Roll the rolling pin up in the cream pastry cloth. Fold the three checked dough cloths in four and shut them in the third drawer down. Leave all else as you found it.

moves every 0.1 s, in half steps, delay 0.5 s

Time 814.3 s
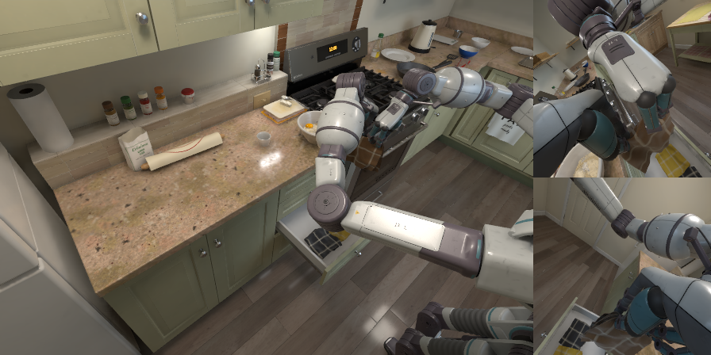C545 R614663470494600506419499442000t520542654i531562655m503562655e747628496 L601665487500600500419500442000t521458654i530440654m507438654e550653376

hold
hold
hold
hold
hold
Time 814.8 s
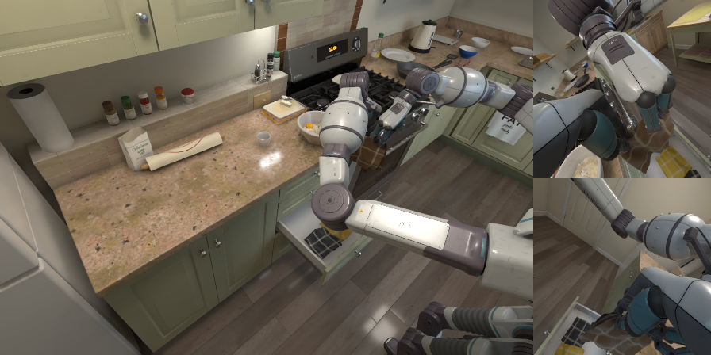C545 R617663471494600506419499442000t520542654i531562655m503562655e750628497 L604665488500600500419500442000t521458654i530440654m507438654e554653377

hold
hold
hold
hold
R500502500 L500502500
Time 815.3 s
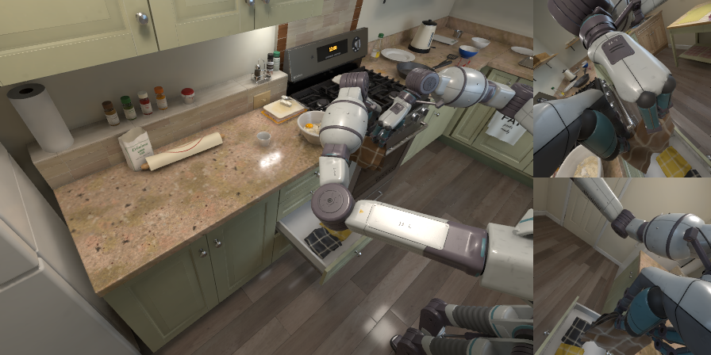C545 R617663471494600506419499442000t520542654i531562655m503562655e750628497 L604665488500600500419500442000t521458654i530440654m507438654e554653377

R500512500e496528500 L500512500e502520503
R500526500499500498500e490560503 L500526500499500498500e505544509
R500540500e487584505 L500542500e505564513
R499544503e488588507 L499544503e502566515
R500548500e488590507 L499548503e501570513
R500554500500500500500e489594504 L500554500498500501500e502574512
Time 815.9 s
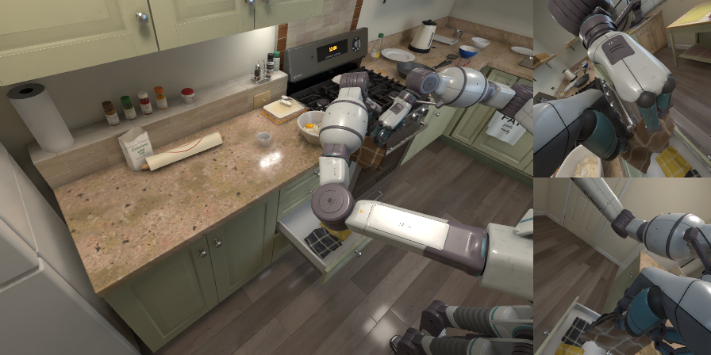C545 R617664471494600506419499442000t520542654i531562655m503562655e750630497 L604665488500600500419500442000t521458654i530440654m507438654e554654377

R500546500e489582504 L501546497e501566511
R500542500e489570504 L502540499e499558510
R499538498e490564506 L500538500e498554508
R499542498e490566503 L500540500e498556508
R500542500e490566503 L500542500e499556507
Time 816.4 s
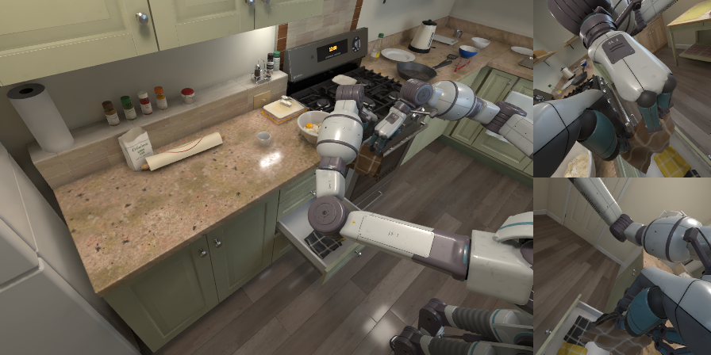C545 R617677471495600505419499442000t520542654i531562655m503562655e747653498 L603678488501600499419500442000t521458654i530440654m507438654e555673380

R500542500e492564502 L500542500e501556506
R500540500e492560502 L500540500e501552506
R500540500e492558502 L500540500e500550504
R500538500e492556502 L500538500e498548505
R500542500e492558502 L500540500e500550504
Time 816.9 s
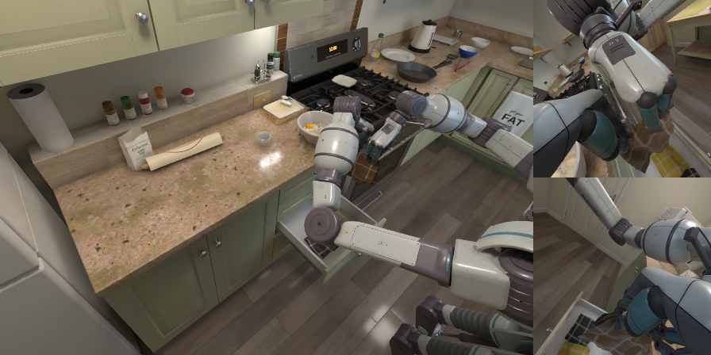C545 R617688471495600505419499442000t520542654i531562655m503562655e744671499 L604689488501600498419500442000t521458654i530440654m507438654e554688382

R500542500e491560500 L500540500e500550504
R500542500e491558500 L500542500e500550504
R500544500e493560499 L500544500e500552504
R500540500e491558500 L500542500501500502500e500550504
R500542500e493558499 L498542501e500550504
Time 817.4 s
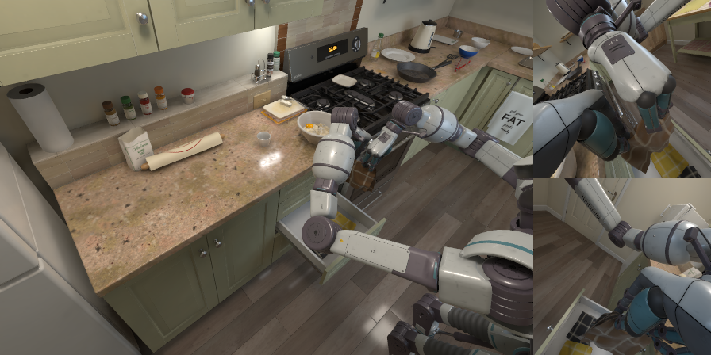C545 R617698471495600505418499442000t520542654i531562655m503562655e743687500 L604700487501600499419500442000t521458654i530440654m507438654e554701384

R500540500e493556499 L498538501e500548504
R500542500502500499500e491558500 L500540500e500548504
R500538500e489556501 L501536502e498546505
R499532498e488554502 L500532500e498546508
R500520500e488546502 L500522500e499536507
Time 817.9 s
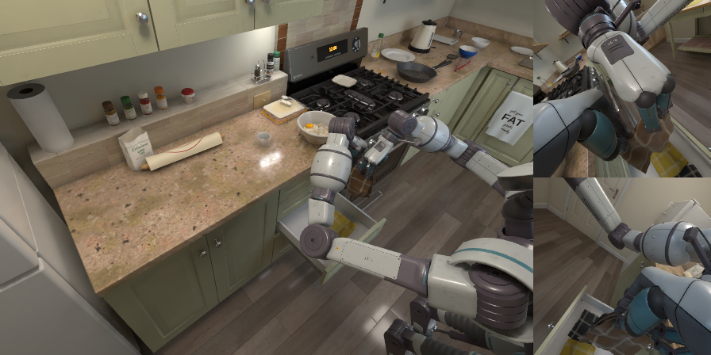C545 R617709471495600505418499442000t520542654i531562655m503562655e741702500 L603711488500600499419499442000t521458654i530440654m507438654e555714385

R500508500e490530499 Le500520504
Re496514498
hold
hold
R500502500500500500500 L500502500502500499500
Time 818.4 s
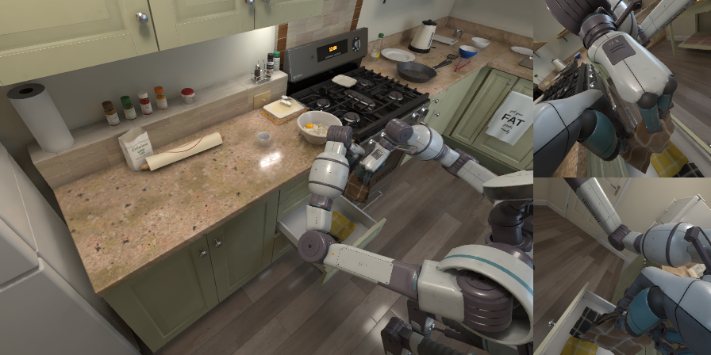C545 R617718471495600506418499442000t520542654i531562655m503562655e738716500 L604720488500600499419499442000t521458654i530440654m507438654e555726387

hold
hold
hold
hold
hold
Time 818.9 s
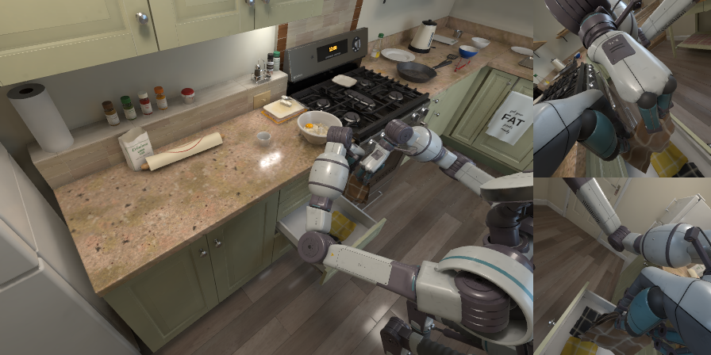C545 R617718471495600506418499442000t520542654i531562655m503562655e737717500 L604719488500600499419500442000t521458654i530440654m507438654e555726387

hold
hold
R500506500e499510498 L500506500
R500518500e494530497 L500518500e503520505
R500534500e489554497 L498534501e504540507
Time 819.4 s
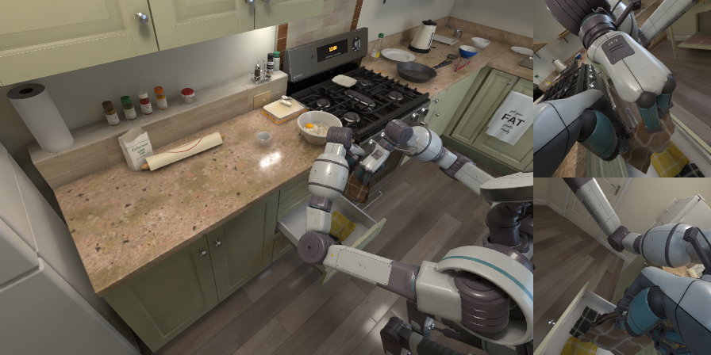C545 R617718471495600506418499442000t520542654i531562655m503562655e737717500 L604719488500600500419500442000t521458654i530440654m507438654e555726387

R498548501e487568498 L499550503e502554508
R499558503e489572497 L499560503e501560506
R499556503e493566499 L500556500e500558504
R500546500e492558502 L500546500e498552508
R499544498e490556503 L500542500e496550509
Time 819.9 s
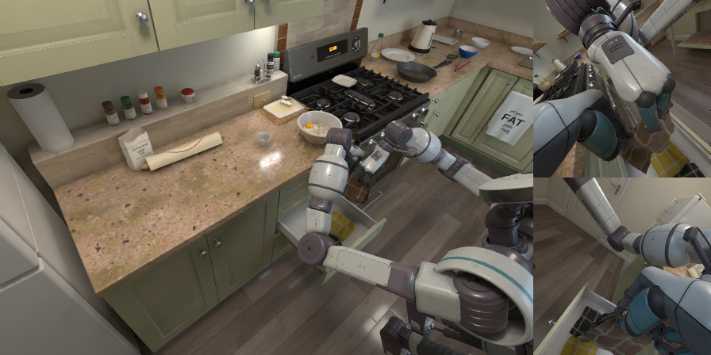C545 R617721471495600506418499442000t520542654i531562655m503562655e737720499 L604722487500600500419500442000t521458654i530440654m507438654e555728387

R499544498e491556505 L500544500e496550509
R500542500e490554506 L500542500e496550509
R500538500e490552506 L500538500e495548512
R502528499e487548510 L501528497e493542516
Re487532510 Le492526514
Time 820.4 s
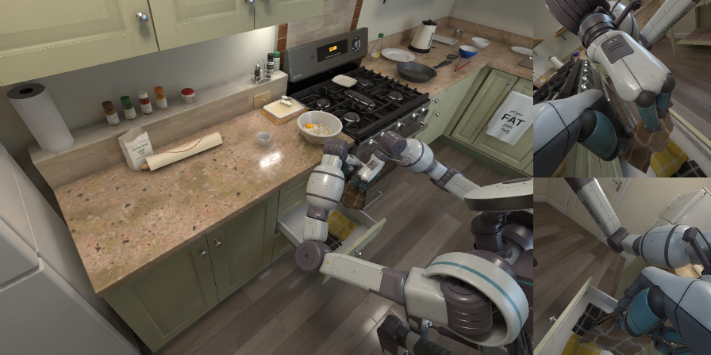C545 R617735471494600506418499442000t520542654i531562655m503562655e734740499 L604737488500600500419500442000t521458654i530440654m507438654e555746389

hold
L502494499
L502500499
hold
hold
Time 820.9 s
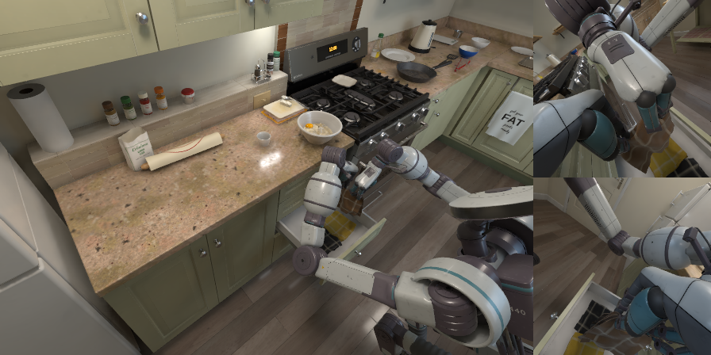C545 R617744471494600506418499442000t520542654i531562655m503562655e731753501 L603745488500600500419500442000t521458654i530440654m507438654e553757391

hold
hold
hold
hold
hold
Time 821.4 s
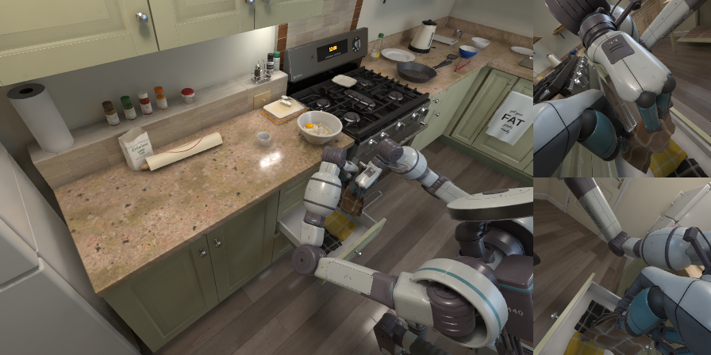C545 R617743471495600506418499442000t520542654i531562655m503562655e731752501 L604745488500600500419500442000t521458654i530440654m507438654e553757392

hold
hold
hold
hold
hold
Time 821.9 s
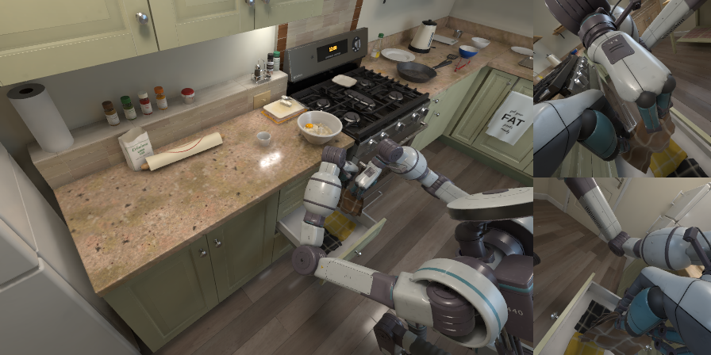C545 R617743471495600506418499442000t520542654i531562655m503562655e730752501 L604745488500600500419500442000t521458654i530440654m507438654e553757392

hold
R493506495 L493506495
R486512492501498502500 L485514490
R477522488 L476522486500498500500
R472528484500496500500 L468528484
R469536481500496500500 L463536480500496500500
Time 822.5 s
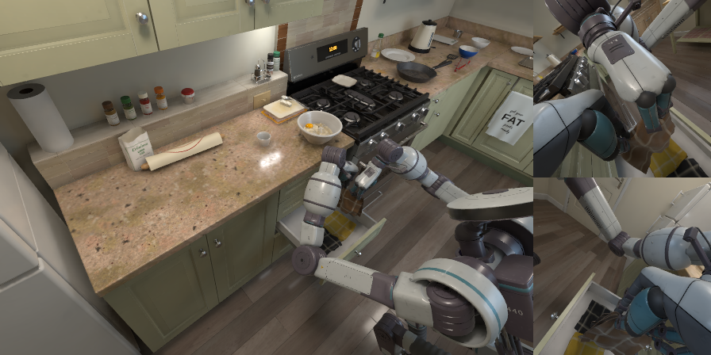C545 R617743471495600506418499442000t520542654i531562655m503562655e731752501 L604745488500600500419500442000t521458654i530440654m507438654e553757392

R466540480500496500500 L462542478498496501500
R466544480500496500500 L463544480498496501500
R469544481500496500500 L466544480501496502500
R470546483503496501500 L468548479501496502500
R471546482503496501500 L471548482
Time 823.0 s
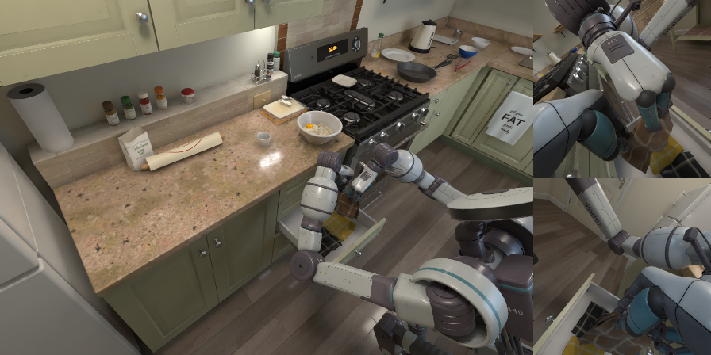C545 R612748468494600506420499440000t520542654i531562655m503562655e727755500 L598749485500600500419500441000t521458654i530440654m507438654e551759387

R474548483501496502500 L472548484498498501500
R476548486 L473550485
R478552485 L476552486
R479552487500500500500 L478554485
R483550487 L481550488
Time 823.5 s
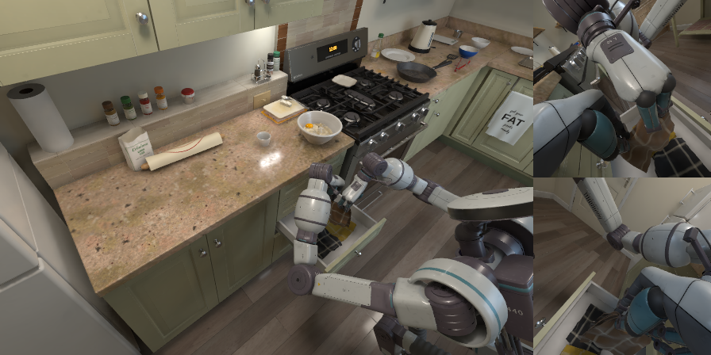C545 R603761463494600507422500437000t520542654i531562655m503562655e720762496 L589762479499600500422499438000t521458654i530440654m507438654e548766373

R485546490 L482546489
R489538493 L489536493
R493526495 L493528495
R498514497 L496514498
hold
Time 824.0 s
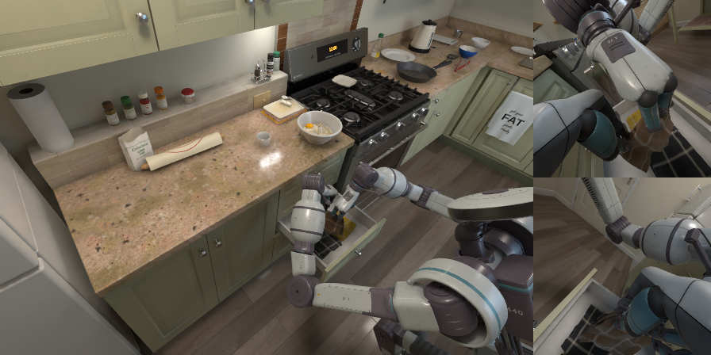C545 R597774459494600506423500436000t520542654i531562655m503562655e718769492 L583776475499600499422499437000t521458654i530440654m507438654e548772364

hold
hold
hold
hold
R500498500
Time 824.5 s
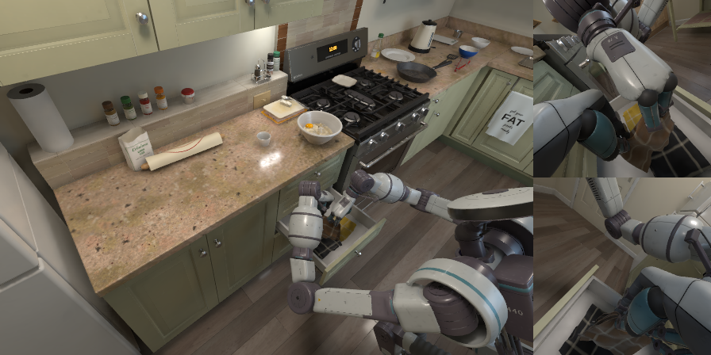C545 R595780458494600506423499436000t520542654i531562655m503562655e718771490 L581782473499600499422499437000t521458654i530440654m507438654e548774361

hold
hold
hold
R504506502 L504506502
R507512508 L508512507
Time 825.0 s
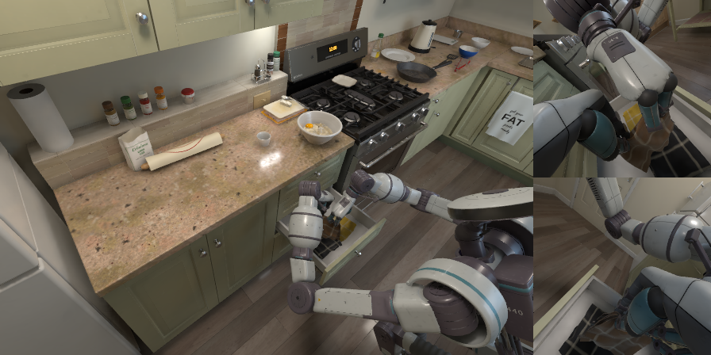C545 R595780458494600506423499436000t520542654i531562655m503562655e718771490 L581782473499600499422499437000t521458654i530440654m507438654e548774361

R513518511 L513520511
R517522513 L516524516
R521526516 L520528519
R522528519 L522528519
R523528521 L525528520
R526526522 L526526522
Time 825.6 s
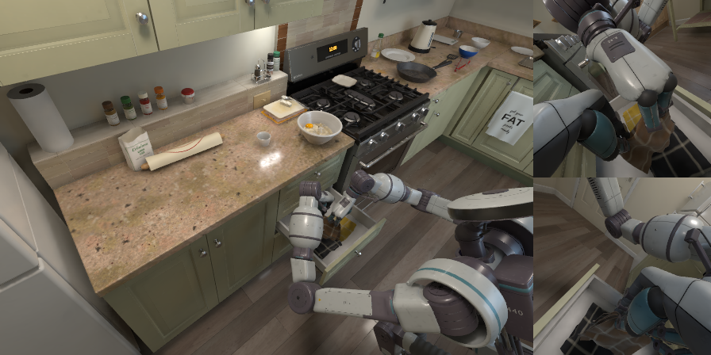C545 R596782459494600506423499436000t520542654i531562655m503562655e719772490 L582783474499600499422499437000t521458654i530440654m507438654e549774361

R529526523 L526524522502500499500
R529524523 L526522522
R527522524 L527522524
R528522525 L528522525
R530522524 L530524524
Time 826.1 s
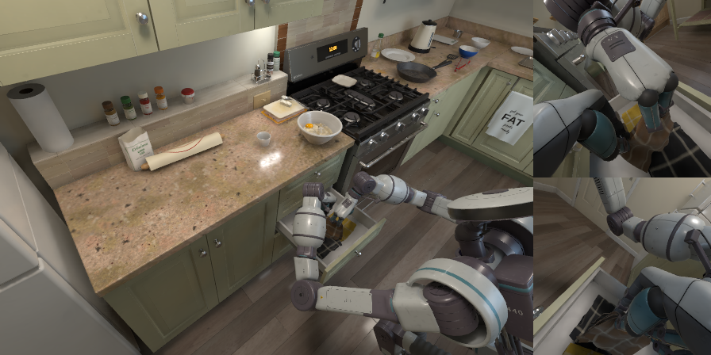C545 R602789464494600506423499436000t520542654i531562655m503562655e729773489 L588791480499600499422499437000t521458654i530440654m507438654e554778365

R529522523 L529524523
R528524521 L526524522
R526526522 L526524522
R526528522 L526526522
R525528520 L525528520
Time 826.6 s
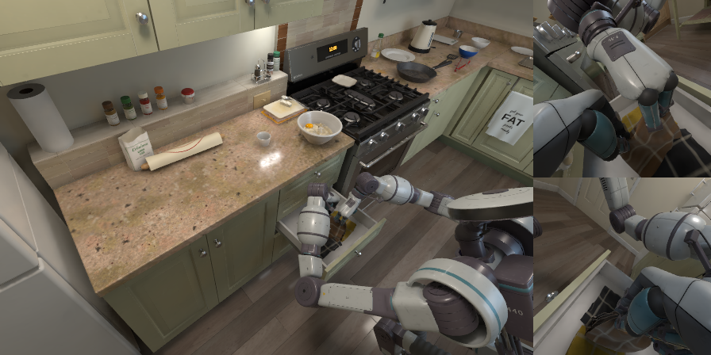C545 R610795471494600506423499436000t520542654i531562655m503562655e739773488 L596797486500600499422499437000t521458654i530440654m507438654e558780370

R525528520 L525528520
R524528518 L523530521
R522528519 L522528518
R519526517 L520526514
R516520512 L514520513
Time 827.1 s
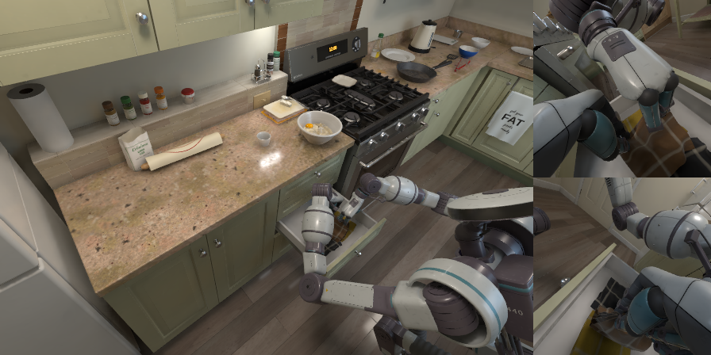C545 R617802476494600506423499436000t520542654i531562655m503562655e747773486 L602804492500600499422499437000t521458654i530440654m507438654e563783374

R511514507 L510514510
R505506504 L505506504
R501502502
hold
L500500500
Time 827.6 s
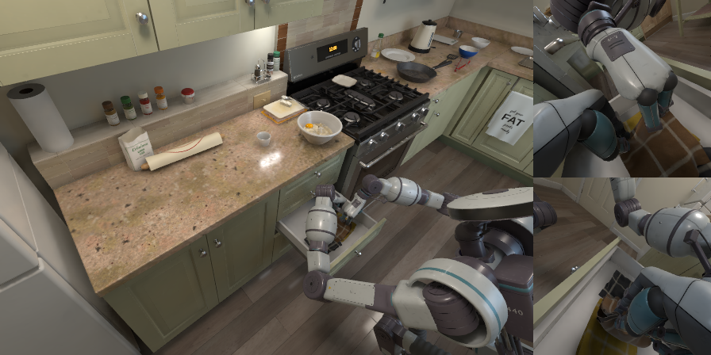C545 R622809480494600506423499436000t520542654i531562655m503562655e753773484 L608811496500600499422499437000t521458654i530440654m507438654e568785378

hold
R504504502 L504504502
R506506503 L505506504
R507508505 L506508506
R506508506 L506508506
R506508506 L507508505
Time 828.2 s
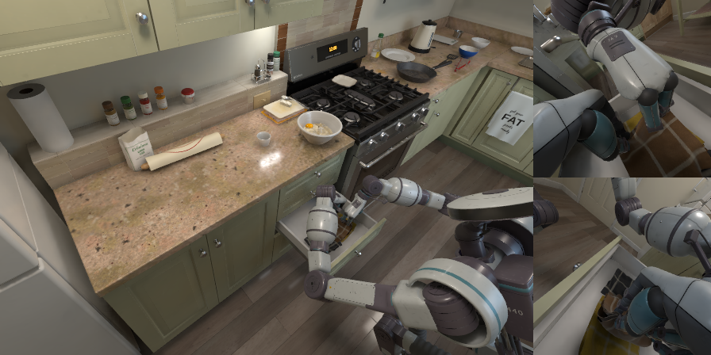C545 R623810481494600506423499436000t520542654i531562655m503562655e754772484 L608812497500600500422499437000t521458654i530440654m507438654e568785378

R507508505502500499500 L507508505502500499500
R507508505 L508508507
R507508505 L506508506
R507508505 L506508506
R507508505499500498500 L506508506
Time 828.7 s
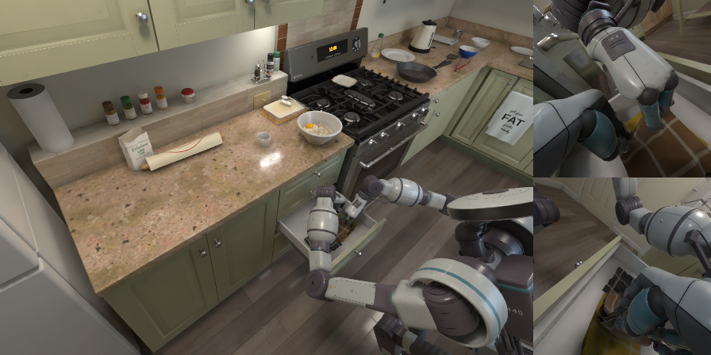C545 R624812482494600506423499436000t520542654i531562655m503562655e755772484 L610814498500600499422499437000t521458654i530440654m507438654e569786379

R507508505 L506508506
R506508506 L506508506502500499500
R506508506502500499500 L506508506
R507508505 L507508505
R507508505 L507508505
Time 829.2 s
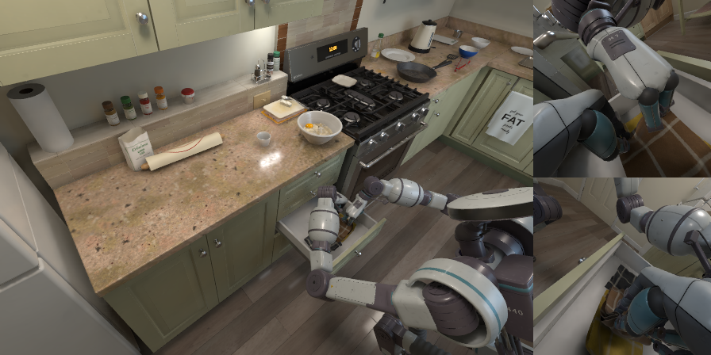C545 R626814484495600507423500436000t520542654i531562655m503562655e757772483 L612816500500600500422500437000t521458654i530440654m507438654e571786380

R507508505 L507508505
R507506508 L506508506
R507508508 L506508506501500497500
R507508505 L506508506
R507508505502500499500 L507508505
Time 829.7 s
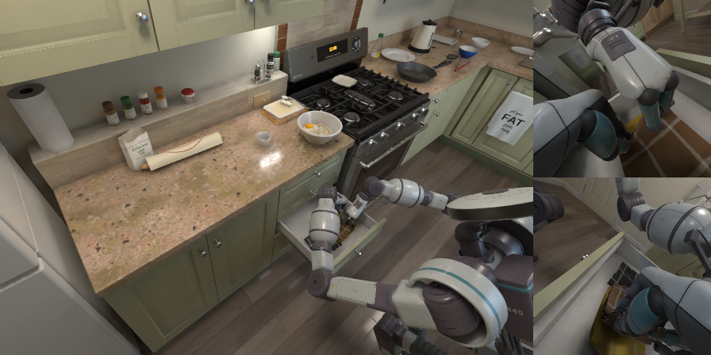C545 R628816485495600508423501436000t520542654i531562655m503562655e758772483 L614818501501600501422501437000t521458654i530440654m507438654e573787380

R507508505 L507508505
R507508505 L507508505
R507508505 L506508506
R506508506499500498500 L506508506
R506508506 L507508505
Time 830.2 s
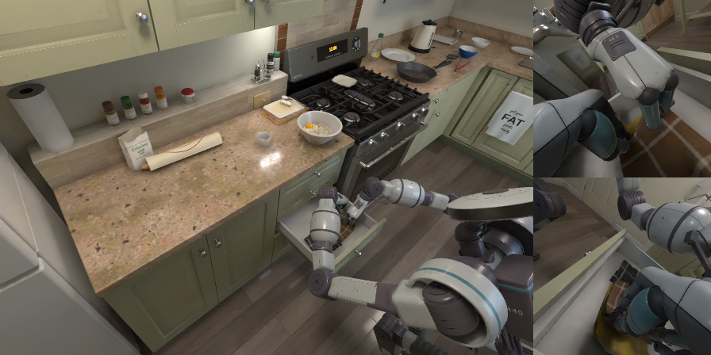C545 R630818487495600508423502436000t520542654i531562655m503562655e760772482 L615820503502600501422502437000t521458654i530440654m507438654e574788381

R505506504 L506508503502500499500
R503502501502500499500 L504504502
R500500500
hold
hold
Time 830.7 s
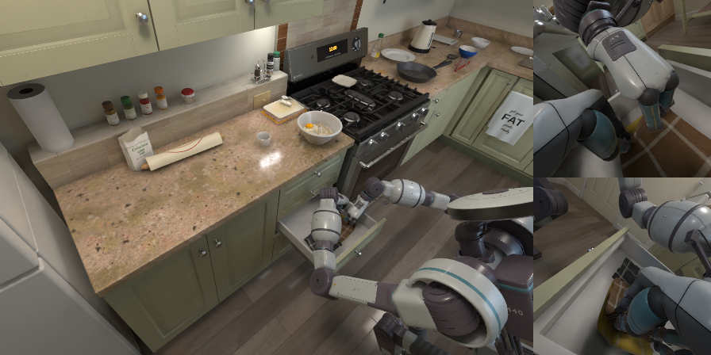C545 R631820488496600508423502436000t520542654i531562655m503562655e761772482 L617822504502600501422502437000t521458654i530440654m507438654e575788382

Rt505536485i498480491m503490494 Lt505465486i498519491m500508495
Rt503518493i499498498m502502497 Lt503482494i499502498m499497499
Rt502498498i500515500m501517500 Lt501502499i500484502m499486500
Rt501489499i500520501m501516500 Lt501510500i499479501m499486500
Rt501485500i500522500m502518500 Lt501514500i500478500m500481500
Rt500488501i500512500m501511500 Lt500511501i500487499m500489501
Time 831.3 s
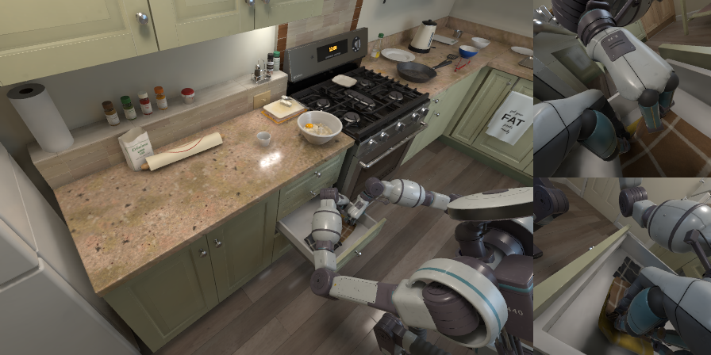C545 R632820489497600509423503436000t520542654i530562655m503562655e761771482 L618822504502600502422503437000t521458654i530440654m507437654e576789382

Rt500496500i500503499m501506500 Lt500504500i500496499m500494501
Rm500501500
Rt500501500 Lt500499500
Ri500499500
hold
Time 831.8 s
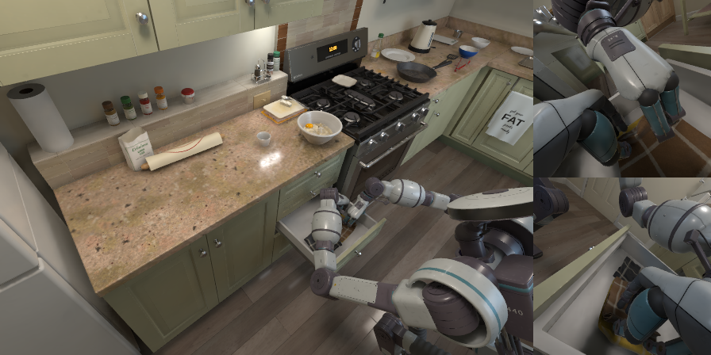C545 R632820489497600509423503436032t521532653i530585655m506583654e761771482 L617822504502600502422503437031t522468653i530416655m506416654e576789382

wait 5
R500496500 L500496500
R502488499 L500488500
R502478499 L500476500
R500470500 L500468500
R500462500 L499460498
R500456500 L499454498
R499452498498502501500 L499450498
R498452497e501480513 L498450497
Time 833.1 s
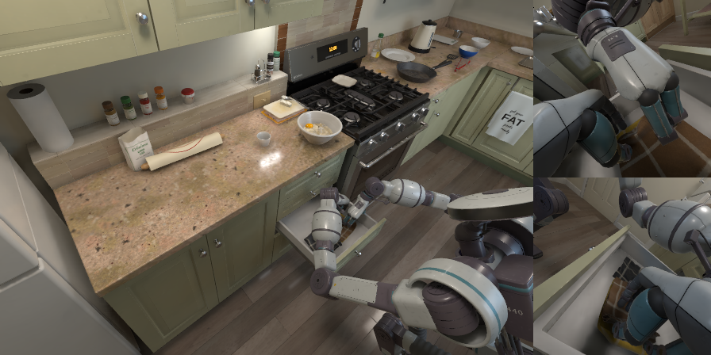C545 R632819489497600509423503436031t521532653i530584654m506584654e761771482 L617821504502600502422503437031t522468653i530416654m506416655e576788382

R499452494 L497450495498500501500
R496450493 L493450492
R492452491498500501500 L492450491
R487452489 L490452490498500501500
R486452487 L489454488
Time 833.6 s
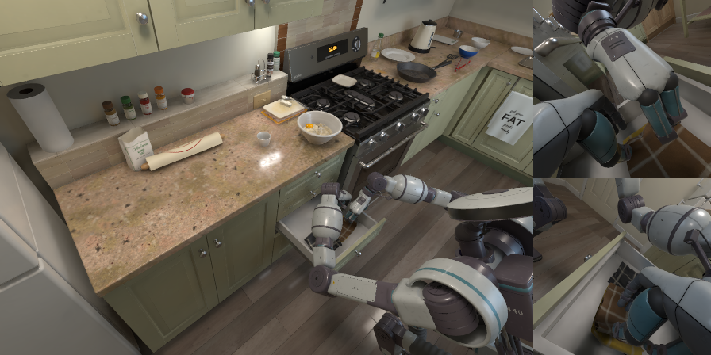C545 R632808488496600508422502437031t521532653i530584654m506584654e761767485 L617809504502600502422503437031t522468653i530416654m506416655e573785384

R488456486498500501500 L488456486498500501500
R487458485 L484458484
R484460484 L483460482498500501500
R479464480 L479462480
R476466477499500503500 L477464476498500501500
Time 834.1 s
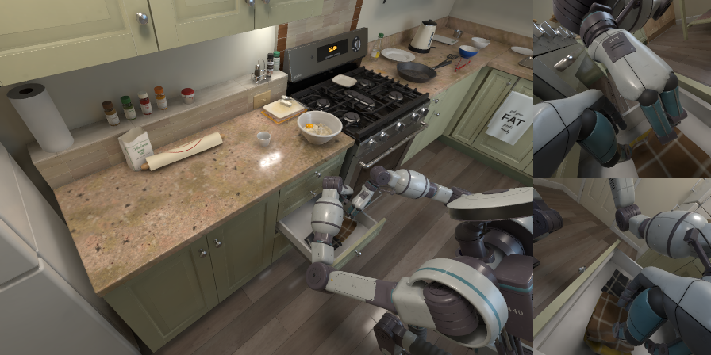C545 R630795486496600508422501437031t521532653i530584654m506584654e758764488 L615797502501600501422502437031t522468653i530416654m506416655e569781386

R475468475 L475466475
R477470476 L475470475498500501500
R478476478 L479476480
R481484483 L484484484
R488490491498500501500 L489492488
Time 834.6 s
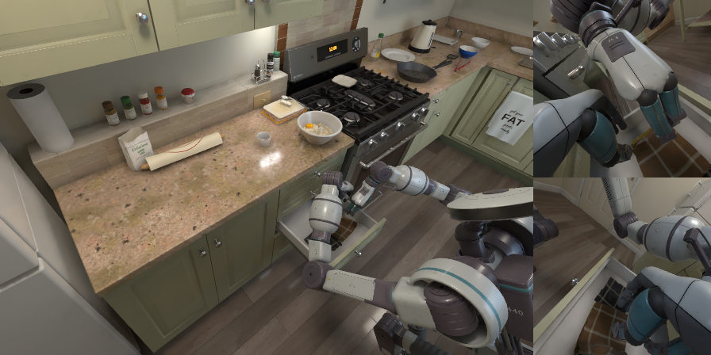C545 R626785482495600507422501437031t521532653i530584654m506584654e754763491 L612787497500600500422501437031t522468653i530416654m506416655e566778385

R495494496
hold
hold
hold
R510500497498502501500t500503500i500497500m500497500 L499504503t500496500i500503500m500504500
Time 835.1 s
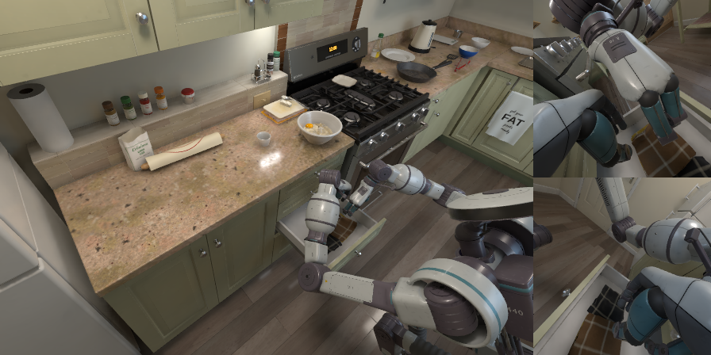C545 R620778476494600507422500437031t521532653i530584654m506584654e746764493 L605780491500600500423500437031t522468653i530416654m506416655e560775382

R520498495496504500500t500504500i500495500m500496500 L500508504t500494500i500504500m500505500
R534494495494508501500t500504500m500496500 L498514505i500504500m500505500
R542492492492510502500t500504500i500495500m500496500 L498520508t500495500i500504500m500505500
R548494491489512501500t500503500i500495500m500496500 L498526508t500495500i500504500m500505500
R548494491489514501500t500503500i500495500m500496500 L499530510t500495500i500504500m500505500
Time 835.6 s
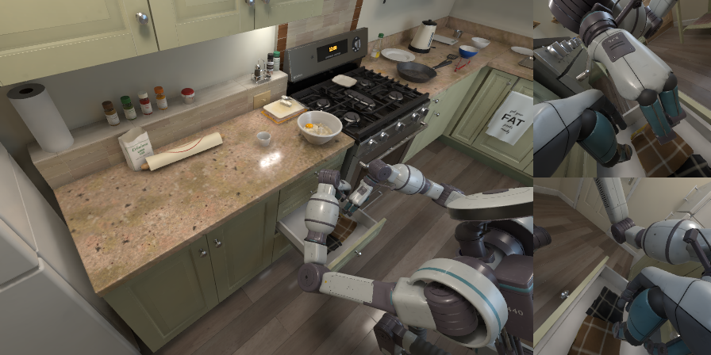C545 R620778475493600506422499437030t521532653i530583655m506583654e747764492 L605780491500600500423500437030t522467653i530417654m506416655e560775382

R544496493489516501500t500503500i500495500m500496500 L499534510t500495500i500504500m500506500
R539498492490514503500t500504500i500495500m500496500 L499536510t499495500i500504500m500505500
R531500494491512505500t500504500m500496500 L499540510i500505500
R528500496496510505500t500504500m500496500 L499542510t500499500i500502500m500501500
R523500496496510505500t500504500 L500546509t501495498i500503499m500502499
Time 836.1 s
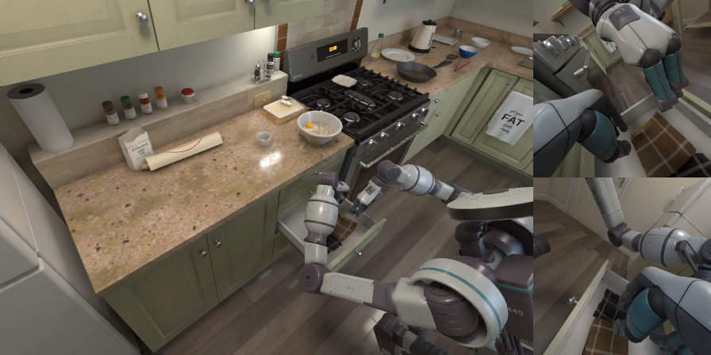C545 R630776473492600500417494444019t522538653i530576655m506578654e757762490 L605785493500600499423500437016t522460654i530423654m506424655e561776381

R521498497497510506500t500501500i500498500m499500500 L500548509t500500499i500502500m500501500
R520500495498510505500t500509497i500493498m500497499 L500552509
R519500496498510505500t499502500i501500500m500499500 L501552511t499502501m500499500
R517502497496510505500t500505499i500498499 L503554510t500501501
R516502496497510506500t501508498i500495498m500497499 L503552510
